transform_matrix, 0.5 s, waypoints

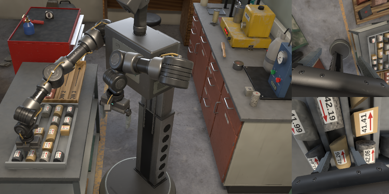R 636 -147 857, 0 0 -100, -77 63 0, 59. L 385 246 1242, 0 0 -100, 34 -94 0, 110. Base. Camera 978 1039 2128, -55 -57 -61, -75 66 5
right matrix: -0.633 -0.774 0.000 0.636 -0.774 0.633 0.001 -0.147 -0.001 0.001 -1.000 0.857; gripper: 0.059
left matrix: 0.939 0.344 -0.001 0.385 0.344 -0.939 0.000 0.246 -0.001 0.000 -1.000 1.242; gripper: 0.110
base: 0.000 0.000 0.000

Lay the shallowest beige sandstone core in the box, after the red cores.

right matrix: -0.633 -0.774 0.001 0.636 -0.774 0.633 0.000 -0.147 0.000 -0.001 -1.000 0.857; gripper: 0.029
left matrix: 0.939 0.344 -0.001 0.385 0.344 -0.939 -0.001 0.247 -0.001 0.000 -1.000 1.242
